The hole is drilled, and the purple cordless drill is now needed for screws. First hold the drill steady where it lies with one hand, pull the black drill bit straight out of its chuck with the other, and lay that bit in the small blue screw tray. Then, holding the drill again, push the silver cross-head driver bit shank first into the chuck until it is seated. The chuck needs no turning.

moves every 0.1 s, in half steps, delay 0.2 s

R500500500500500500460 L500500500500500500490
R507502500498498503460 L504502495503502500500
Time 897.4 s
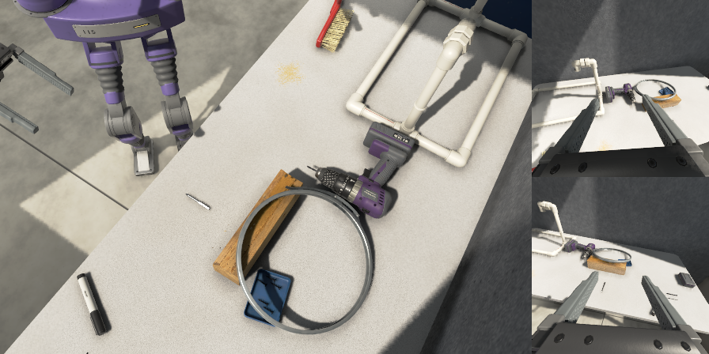C563 R414649358582539458456496410080e356582478 L511625435559549436431489428080e395601542

R517506501494492508460 L510504490507504498500
R536512502485484516460 L521506479511510496500
R554518502475476526467 L535510464518516493500
R569524502471470531500 L545518454525518491500
R575528505469466534500 L552526449529522489500
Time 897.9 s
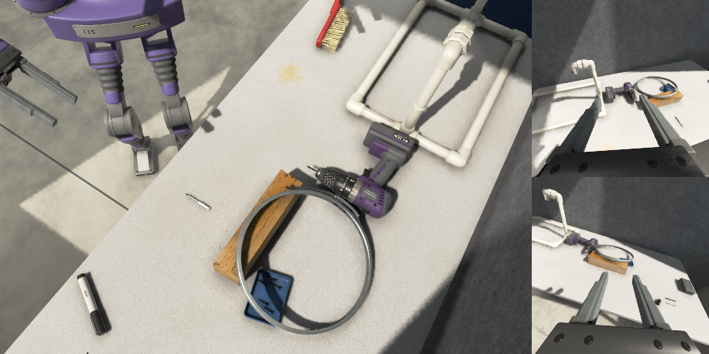C563 R421651359581545462468480407030e357583476 L515626430556552436426497433070e400595536

R575530505467464533500 L553532447527524491500
R574532506467462533500 L552536449526524492500
R574534506467462530500 L551540451525526491500
R574534506465462529500 L549544452525526491500
R572534508465462529500 L548546454525524491500
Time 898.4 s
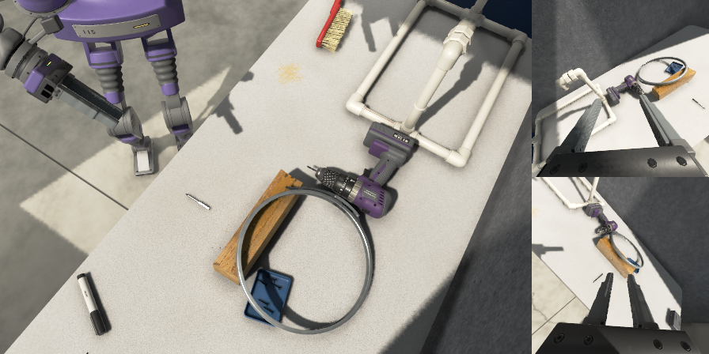C563 R442660360576559474511448415026e361585467 L530636416547564439414520454070e419584519

R572534508466460527500 L547548455522524491500
R572534508466460527500 L546552457520524493500
R573536511466460524500 L546554457519524495500
R573536511466460524500 L545556459518524493500
R573536511466460524500 L542556462518524493500
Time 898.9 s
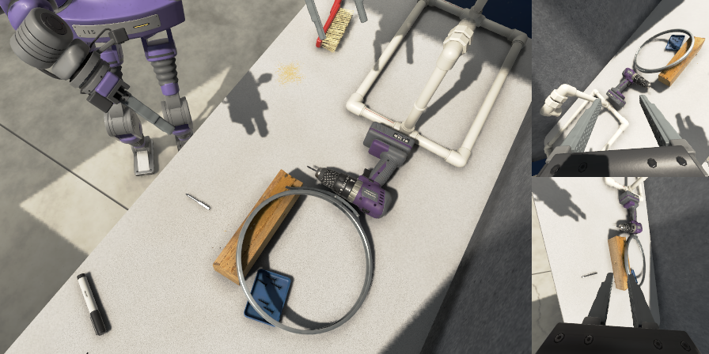C563 R463670362568570479554433449026e370590458 L543650403538573443408533481070e440582502

R573536511466458522500 L541558463516524495500
R573538511466458522500 L541560463516524495500
R573538513466458522500 L538562464516524495500
R573538513466458522500 L537564465514524495500
R573538513466458522500 L537566468514526495500
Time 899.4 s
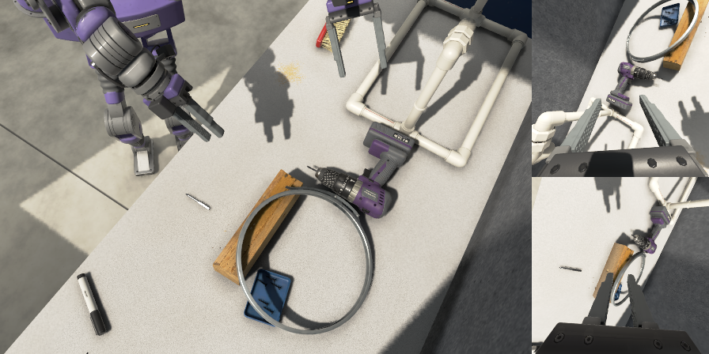C563 R483680365559578480579439499026e382597452 L555667392530580448409539509070e458587487

R572536515467456520500 L537566468514526495500
R573536516465456519500 L534566468512524497500
R573538516465456519500 L533568470512524497500
R572538518465456519500 L532570472512524497500
R574538519465458519500 L532570472512524497500
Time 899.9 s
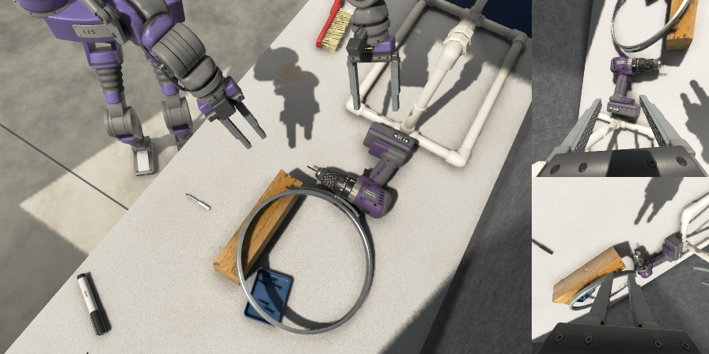C563 R503691370553582477578463550026e396607448 L565685384520585452415540535070e475598474

R571536519467458517500 L530566475510522497500
R567536518468460516500 L524560478507520498500
R553528516475468513500 L518546483507516498500
R537518511483478509500 L510530490506510499500
R519510505491488505500 L506514495
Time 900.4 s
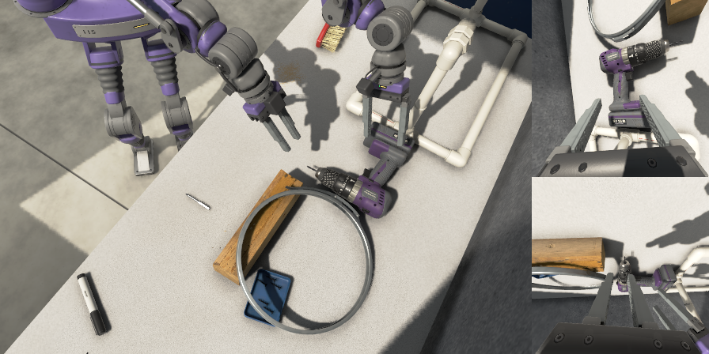C563 R523701375549582471554497584026e409619448 L572704377513589457426537556070e487613465

L503504500501502498500
hold
hold
R500500500 L500502497
R501504498 L502512494
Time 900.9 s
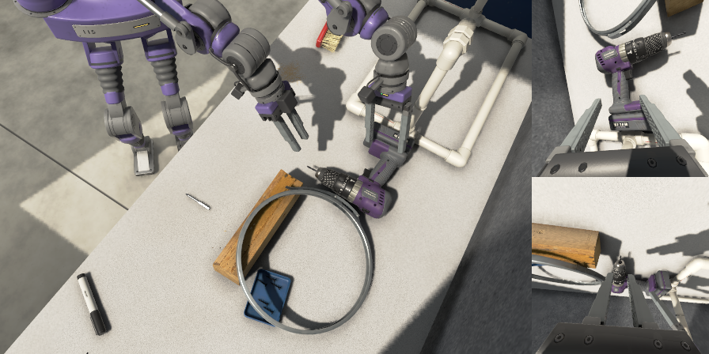C563 R525702375549582471551500586026e411621448 L573705377513590458427537557070e489615464

R501512498 L503524490500498500500
R504522495498498499500 L505542481499496502500
R508530493 L507558475
R509534492500498500500 L508564473500498500500
R508532493 L508556473
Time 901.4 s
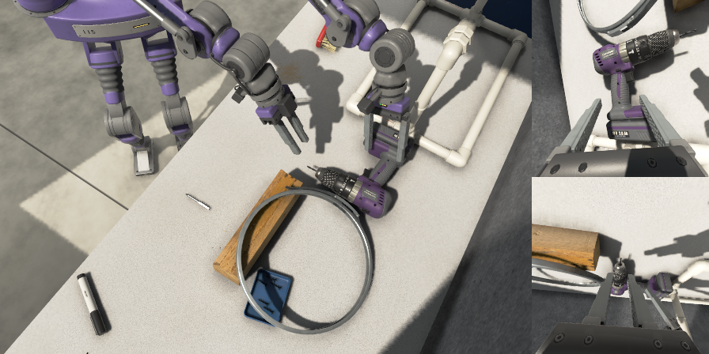C563 R526707374550582471551500586026e412624447 L574716372513590458426537556070e491621461

R504524495500498500500 L506542479
R502516497 L503528487
L502514494
hold
hold
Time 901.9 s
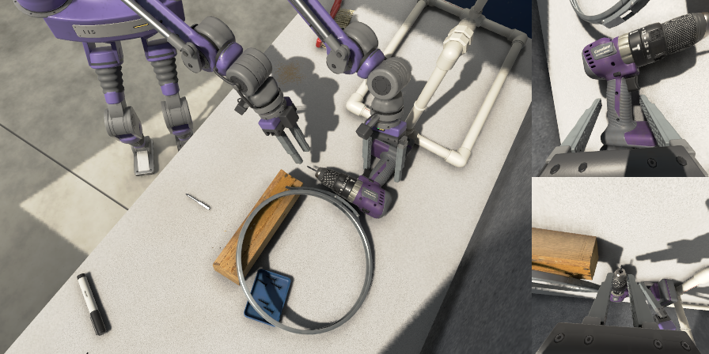C563 R527712373550582471550500587026e414629445 L575724368513590458426537556070e494630457

hold
L500500500500500500460
R502502501 L503502500500500500460
R507508498 L503500500500500500460
R510516493 L500500500500500500460
R515524491 L500500500500500500460
R519530489 L497502500500500500490
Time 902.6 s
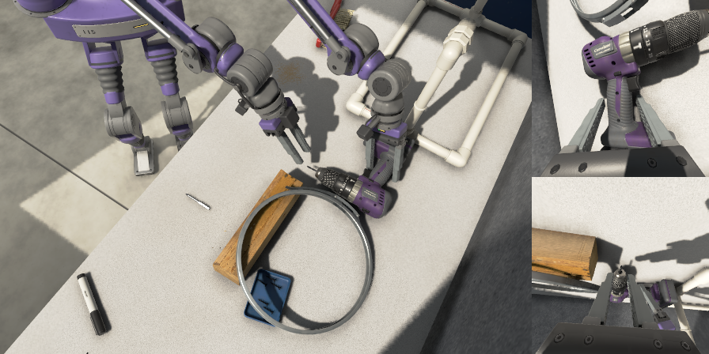C563 R528713373550582471550500587026e415631445 L576724368513590458426537556043e495630457

R521532489 L499504502500500500490
R519530489 L500508500500500500490
R515526491 L500510500
R513520493 L500512500
R508512496
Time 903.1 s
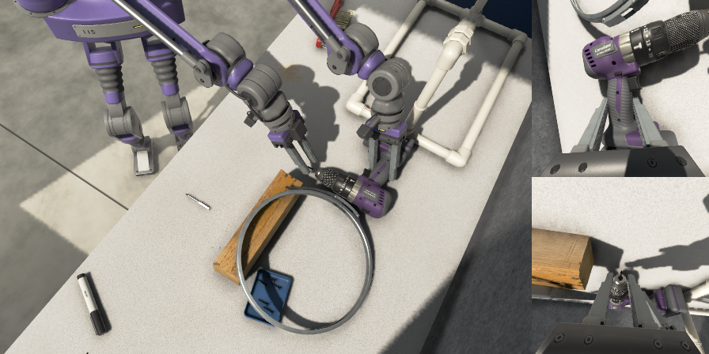C563 R532721370550582471550500587026e419642443 L576724368513589457426538555040e495630457

hold
R501502498
hold
R501500498500500500474
R503500500
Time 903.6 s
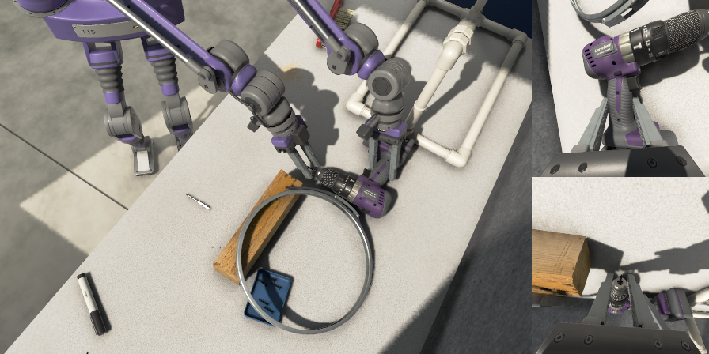C563 R534723369550582471550500587026e420645443 L576724368514589457426538555040e495630457

hold
hold
hold
hold
hold
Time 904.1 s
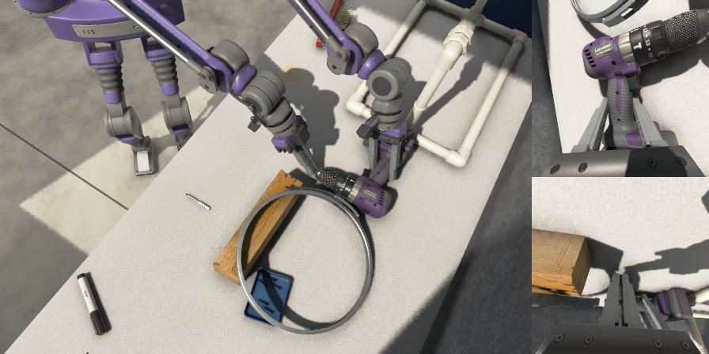C563 R534723369550582471550500587003e420645443 L576724368514589457426538555040e495630457

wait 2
R500500500 L501512498
R496500502502502501500 L504512498
R494500505 L505512496
R491500505500502500500 L508512496
R488500506500504500500 L510512493
R486500505 L513512493
R486502505 L516512492
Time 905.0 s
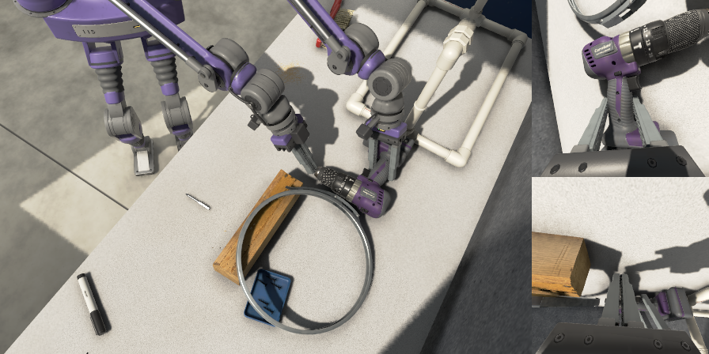C563 R533723370550581470552500585003e419643444 L575724368512590458427537558040e495631456

R485502503502500504500 L519512492
R485502503
R486502502501500506500
hold
hold
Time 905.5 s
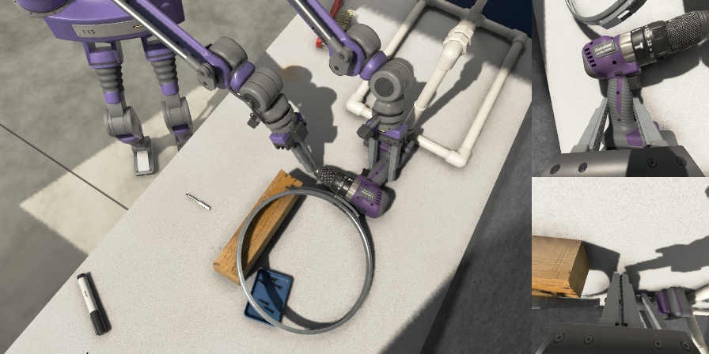C563 R533723371550581469553500585003e419642444 L575724367511590458427536558040e495632456

R501502498500500500500
hold
hold
hold
hold
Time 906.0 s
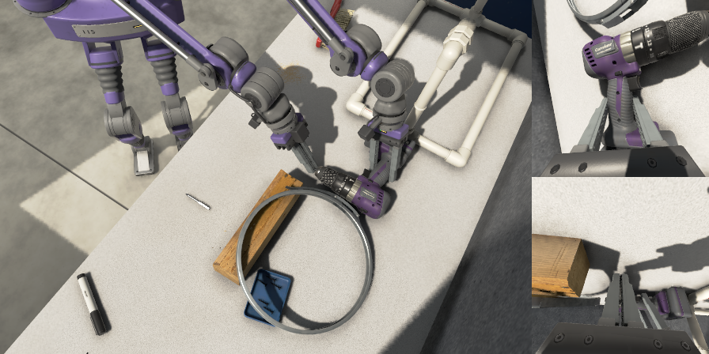C563 R534723370551580468553500585003e420643444 L576724367511590458427536558040e496632456

R501502498500500500500
hold
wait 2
R501502498
hold
hold
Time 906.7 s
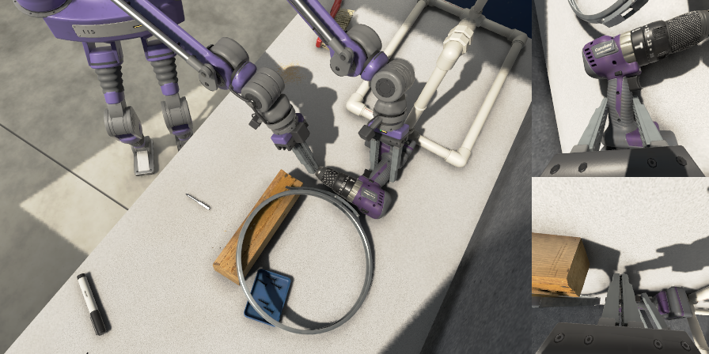C563 R534723370551580468553500585003e420643444 L576724367512590458427536557040e496632456

hold
R500502500500500500540 L507512498
R499502502500500500540 L503512500
R492502501498500503540 L498512503
R486500499494498508540 L496512505
R498498493483496509529 L495510504
R514500485474496508500
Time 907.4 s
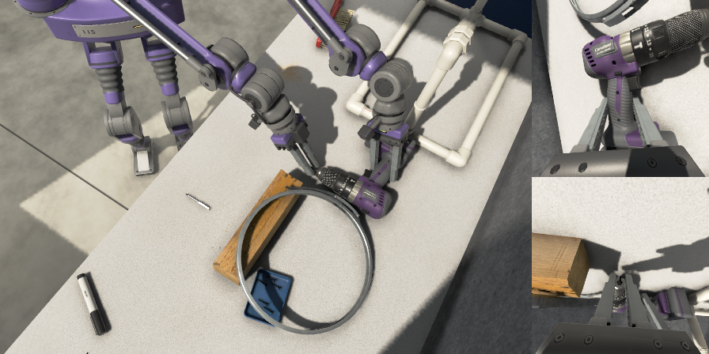C563 R533723370550580467553502585030e419641444 L576724367514589457426538556040e495630457

R523502483470496507500
R525502484467496507500
R527500485465496509500
R527500485467496507500
R528500486468494506500
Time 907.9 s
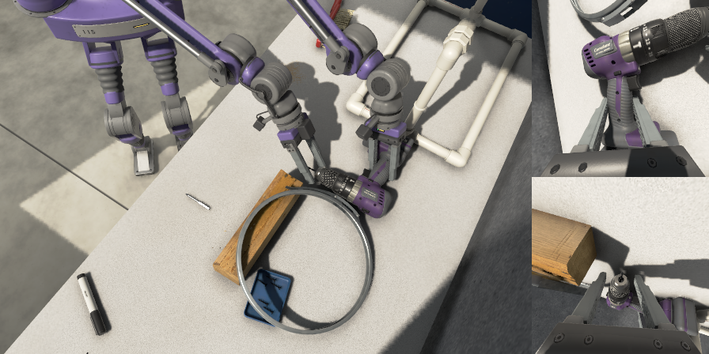C563 R538723366545571446547532582052e424648448 L576724368514589457426538555040e495630457

R523500487470496507500
R517500491478498506500
R512500494488498503500
hold
R501502498497500500500
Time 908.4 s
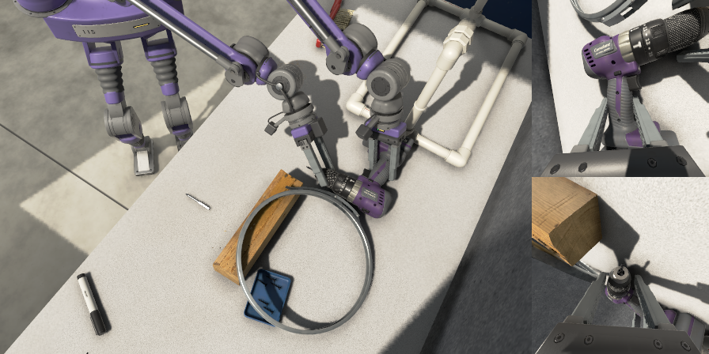C563 R543723363544560433543552574052e427657451 L576724368514589457426538555040e495630457

hold
hold
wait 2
R501502498
hold
hold
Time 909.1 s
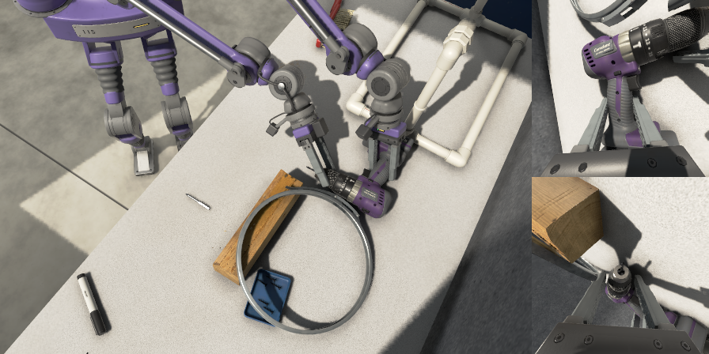C563 R543723363544559432542553573052e428657451 L576724368514589457426538555040e495630457

R501502498500500500460
R500502497500500500460
R498502499500500500460
R500502500503500500460
R502502501513500493490
R502504501527498485490
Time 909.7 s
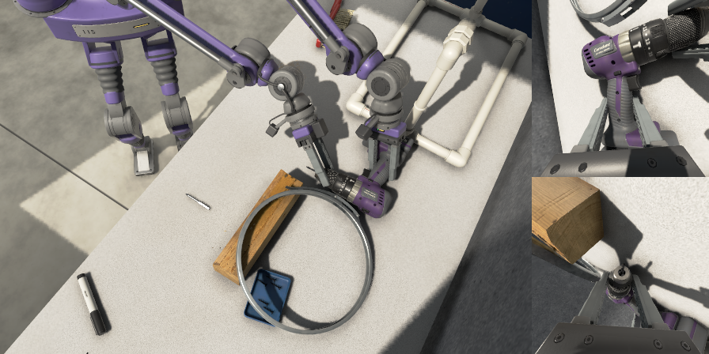C563 R543723363545559433543551574041e427657451 L576724368514589457426538555040e495630457

R502504501532500482490
R502504501532500482500
R503504502532500482500
R502502501532500482500
R502502501533502483500
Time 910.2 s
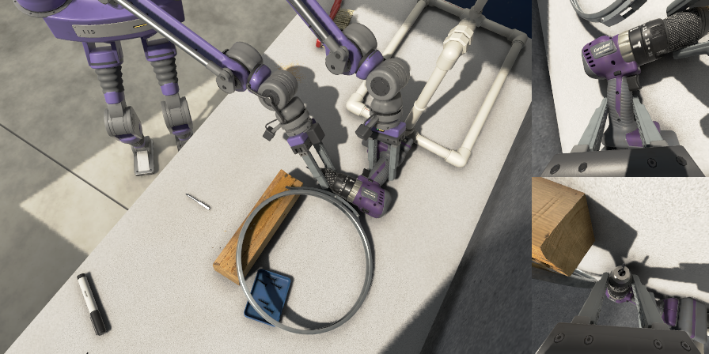C563 R543723363555567450548524585041e424654446 L575724368514589457426538555040e495630457

R502502501532502482500
R502502501532502482500 L501510498
R502502501529502485500
R503502500517500491500
hold
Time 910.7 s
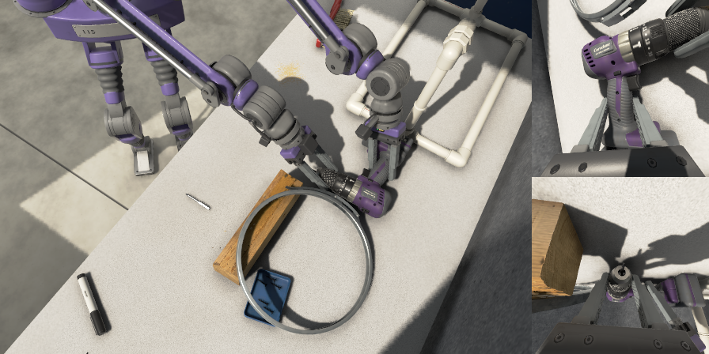C563 R544723364567569471549489587041e421655441 L575724368514589457426538555040e495630457

hold
R503502500500502500511
hold
hold
R501502498
hold
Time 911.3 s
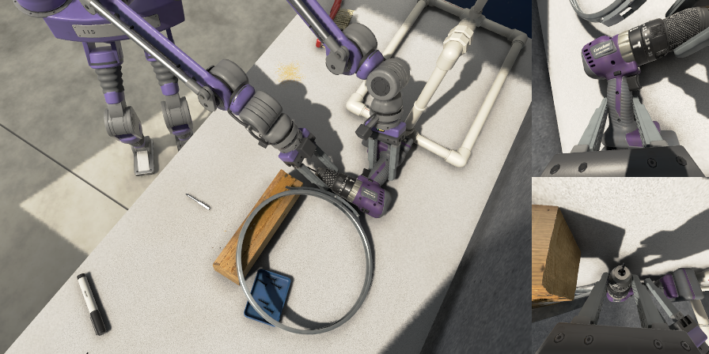C563 R544723364567569473549486586051e420656440 L575724368514589457426538555040e495630457

R496502502499500504500
R491502505500498507500
R480502513499498514500
R471504515499500522500
R468504518497500523500
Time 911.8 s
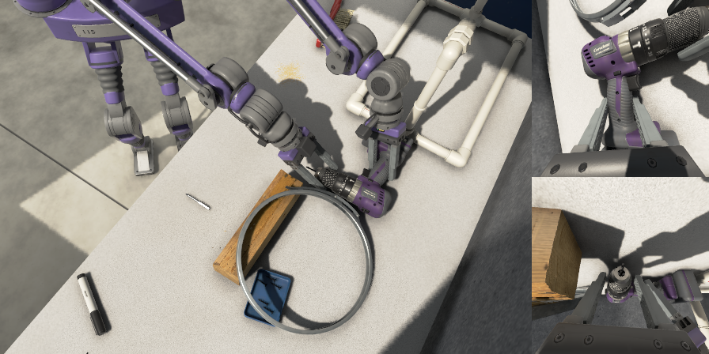C563 R541723365563572472549490587052e420652441 L575724368514589457426538556040e495630457

R469502517499500522500
R476502512499500517500
R485502506499498512500
hold
hold
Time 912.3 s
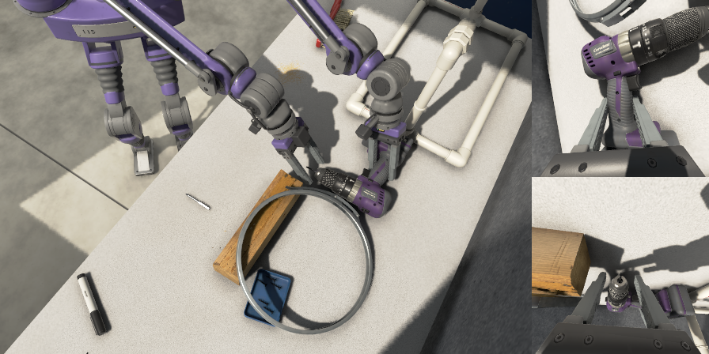C563 R534723369551581471550499587052e420645443 L575725368514589457426538556040e495630457

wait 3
R503502500
hold
hold
R502502501
hold
R501502498502500501460
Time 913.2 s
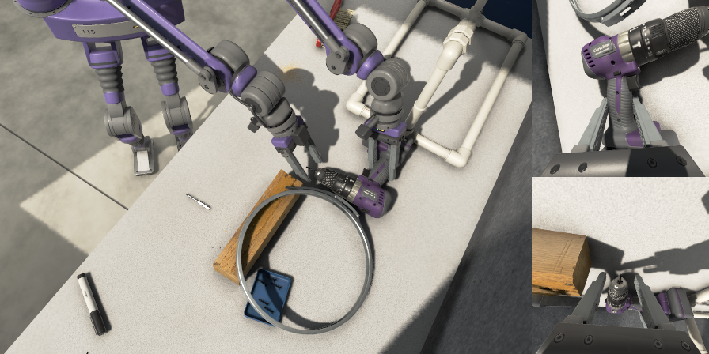C563 R534723369550582471549500587052e420645443 L575725368514589457426538556040e495630457

R501502498502500501460
R500502497500500500460
R498500499500498500466
hold
R501502498500500500500
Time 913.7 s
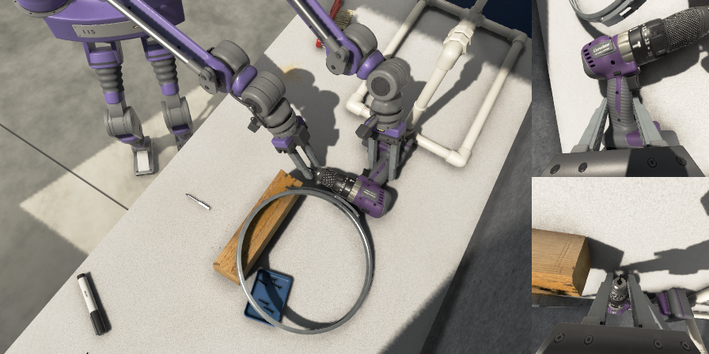C563 R534723369550582472549500587005e420645443 L575725368514589457426538556040e495630457

hold
R496502502
R488502509
R480502513
R473500515
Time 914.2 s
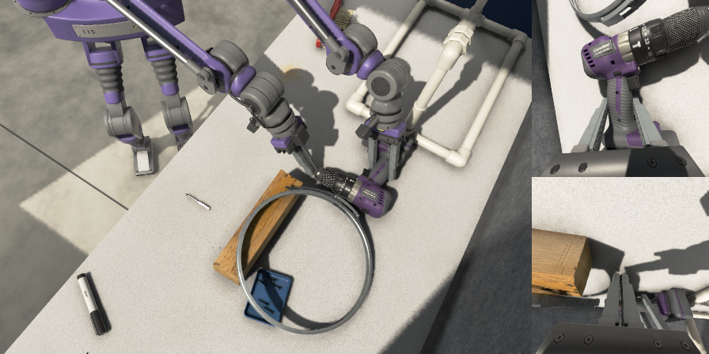C563 R532723370550582472549500587003e419642443 L575725368514589457426538556040e495630457

R472500514
R476502512
R487502507
hold
hold
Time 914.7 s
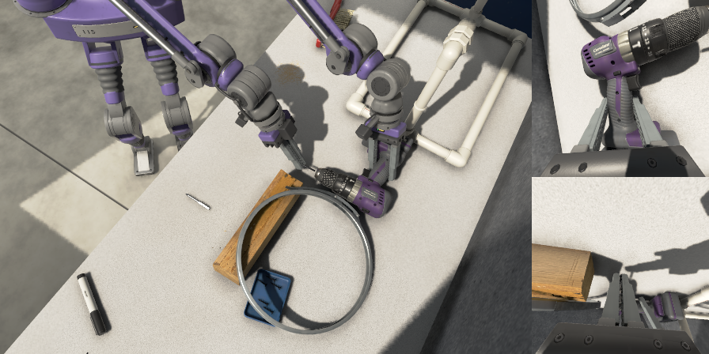C563 R526723374550582472549500587003e415633444 L575725368514589457426538556040e495630457

hold
L501502498500500500500
hold
hold
hold
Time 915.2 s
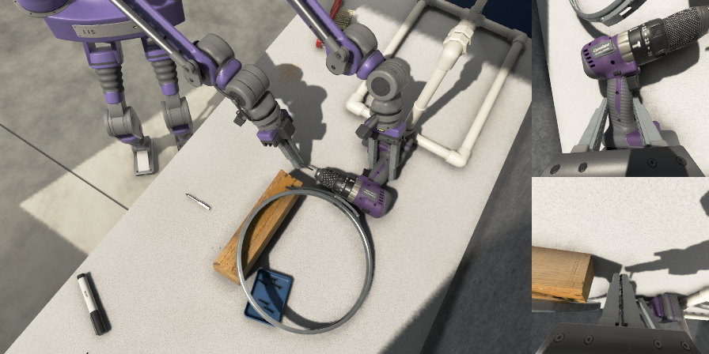C563 R526723374550582472549500587003e415633444 L575725368514589457426538556040e495630457

L500500500
hold
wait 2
R490498507500498500500 L500500500500500500520
R479492514500494500500
R478478519500484500500 L498492503
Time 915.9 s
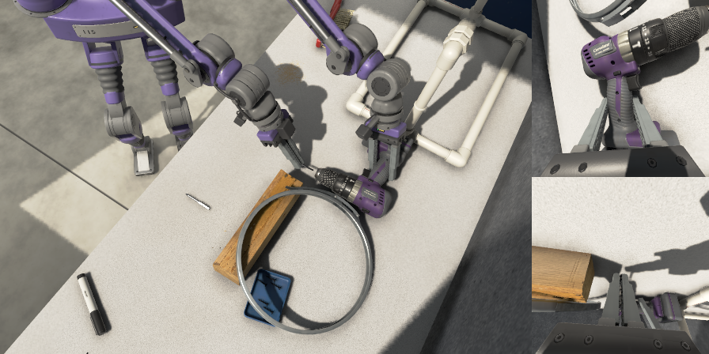C563 R525723374550582472548500588003e415632444 L576725368514589457426538556046e495630457

R484466521497472500500 L495480509502500501500
R490460520497466500500 L494454521
R493458520499466502500 L489432534
R493456522500464500500 L474420540500506503500
R491456521498464499500 L459422539501514506500
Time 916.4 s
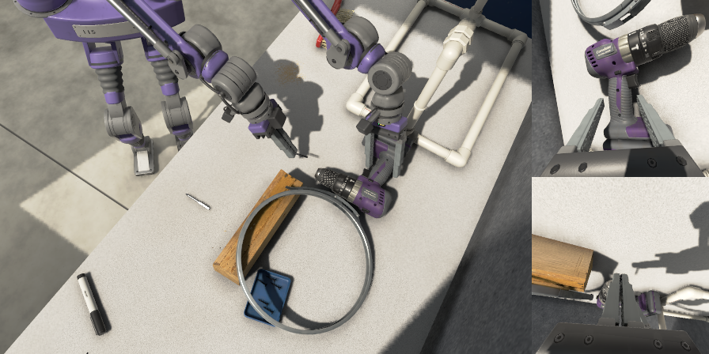C563 R521714379555582484525502597003e409623445 L574715372513590458426537556060e492621460

R491456518498464499500 L449438534503522510500
R493456520497464500500 L440456525505528514500
R494458518497466500500 L437468520503532515500
R492462517499470502500 L437474520503532515500
R493474512500478500500 L437476520506532515500
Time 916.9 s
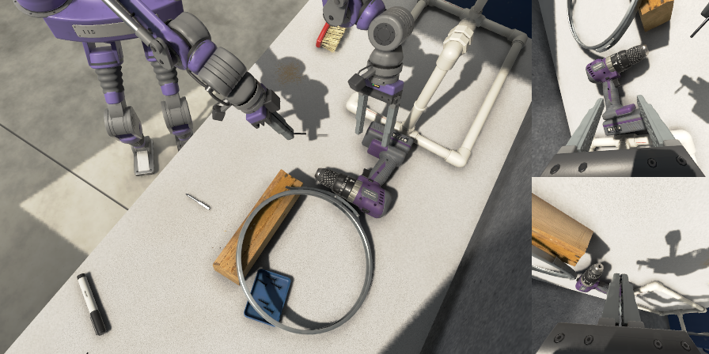C563 R519702385558582502491504600003e405619444 L559699381495591459437529572060e485609467

R497484508500486500500 L437476517506532515500
L438476518505532514500
R500498500500498500500 L437474520503532515500
L439474521503532515500
L440478519505532514500
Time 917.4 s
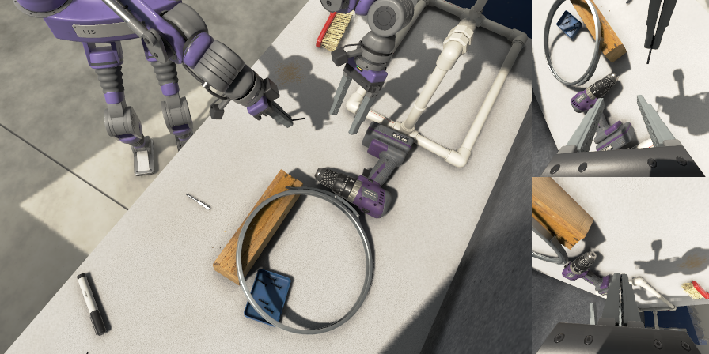C563 R518698387557582509479504598003e405618444 L544693386474591467456519588060e482606468

L439490514505528514500
L443506509504522511500
L456524501502514507500
L471536495
L480534493
